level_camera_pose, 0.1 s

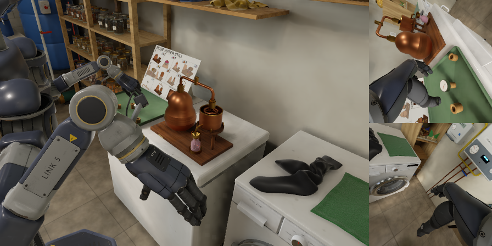R -16 395 340, 4 100 3, 96 -3 -29, 96, tips 15 -12 123, 21 106 124, 4 106 125, -13 107 122, -28 104 102. L -250 606 1224, 28 89 36, -81 1 59, 66, tips 15 -7 125, 23 -87 125, 6 -88 125, -10 -40 66, -21 -39 60. Base. Camera 712, 1 53 85, 100 -2 0
R496599335504600503596497471096t500500500i500500500m500500500r500500500l500500500 L437651556528589536419501559066t500500500i500500500m500500500r500500500l500500500 B500500500

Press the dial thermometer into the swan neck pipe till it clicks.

L437655556527589537419501559066
